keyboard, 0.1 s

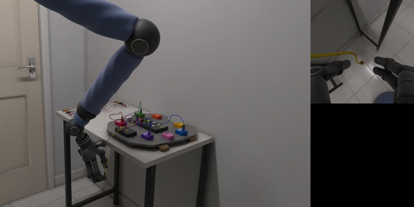R -199 661 1142, 44 88 17, -4 21 -98, 61, tips 0 -42 168, 15 41 169, -15 41 170. Base. Camera 1335, 2 27 96, 100 -6 0

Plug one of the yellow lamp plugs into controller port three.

> f1 w1 x2 thumb 0 2 -2 index 0 -3 -4 middle 0 -4 -5
